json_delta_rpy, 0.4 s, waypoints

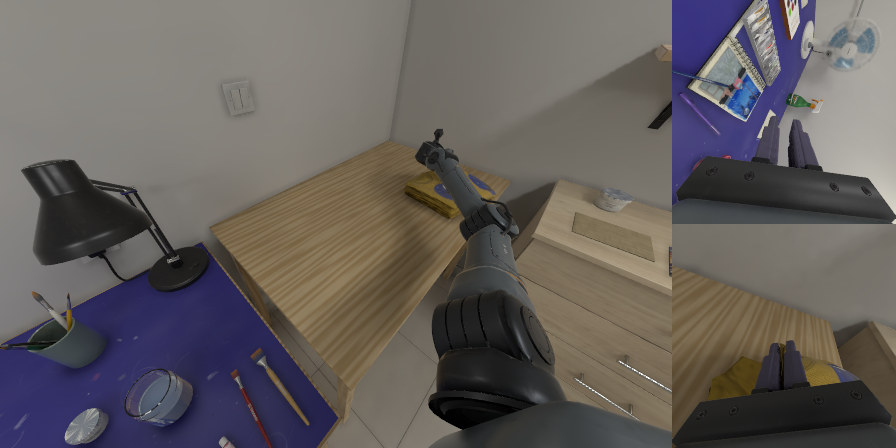R 14 -1054 122, -47 -77 -44, -84 24 49, 9. L 543 321 176, 89 20 -41, 40 9 91, 18. Base. Head -72 42. Camera 186 -79 559, 23 -71 -67, -95 -31 0

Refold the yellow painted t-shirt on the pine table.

{"right": {"position": {"x": 8.3, "y": 4.7, "z": -2.6}, "rotation": {"roll": 0.3, "pitch": 1.5, "yaw": -0.5}, "grip": 0.05}, "left": {"position": {"x": 0.0, "y": 0.1, "z": 0.0}}, "head": {"pan": 0.1, "tilt": 0.0}}
